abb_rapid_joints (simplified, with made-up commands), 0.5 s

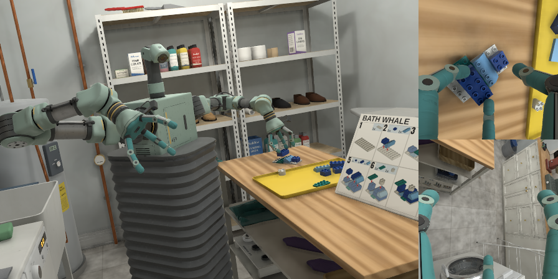R joints 71 117 -46 143 -109 65 -96, 338 -430 307, 78 1 -62, 29 -89 34, 142, tips 0 -82 147, 71 41 147, -71 41 147. L joints 108 101 -112 122 -121 74 -11, 369 484 75, 41 -9 -91, 88 -21 42, 67, tips 0 47 147, 34 -18 147, -35 -19 147. Torso joints 364. Base. Camera 943 -1198 501, -50 85 -19, 87 48 -13
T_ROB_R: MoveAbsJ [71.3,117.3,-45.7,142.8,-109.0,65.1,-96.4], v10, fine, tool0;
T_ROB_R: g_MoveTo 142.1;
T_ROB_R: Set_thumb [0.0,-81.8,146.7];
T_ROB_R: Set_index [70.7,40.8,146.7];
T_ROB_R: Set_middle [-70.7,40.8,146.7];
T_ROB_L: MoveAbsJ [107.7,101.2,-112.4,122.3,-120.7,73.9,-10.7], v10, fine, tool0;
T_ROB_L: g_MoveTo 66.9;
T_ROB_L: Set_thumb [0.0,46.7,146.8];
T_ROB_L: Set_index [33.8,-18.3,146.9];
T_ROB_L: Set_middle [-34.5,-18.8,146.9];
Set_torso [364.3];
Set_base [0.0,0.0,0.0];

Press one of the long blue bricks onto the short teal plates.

T_ROB_L: MoveAbsJ [106.3,99.9,-115.4,121.6,-121.4,69.5,-6.8], v40, fine, tool0;
T_ROB_L: g_MoveTo 52.3;
T_ROB_L: Set_thumb [0.0,46.5,146.8];
T_ROB_L: Set_index [23.8,-16.6,144.9];
T_ROB_L: Set_middle [-24.6,-17.9,144.9];
Set_base [-0.1,0.1,0.0];
